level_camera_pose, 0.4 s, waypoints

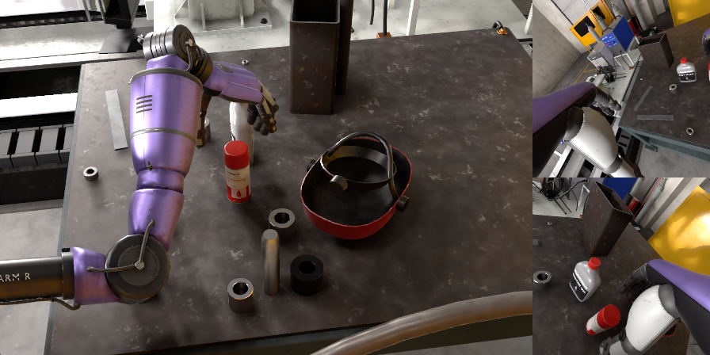R -115 1050 1262, -5 100 0, 84 4 54, 128, tips 26 4 218, 36 159 219, 7 159 219, -22 160 213, -48 163 189. L -738 730 1394, 0 100 1, -61 0 -79, 168, tips 26 19 216, 37 -182 218, 7 -183 219, -22 -184 213, -49 -181 180. Camera 1292, -1 69 72, 100 2 0
R471763566495600500584504554128t500500500i500500500m500500500r500500500l500500500 L316683599500600501439500421168t500500500i500500500m500500500r500500500l500500500

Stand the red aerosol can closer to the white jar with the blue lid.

R475768568500600500585500553128i501500500 L316682598500600500439500421168
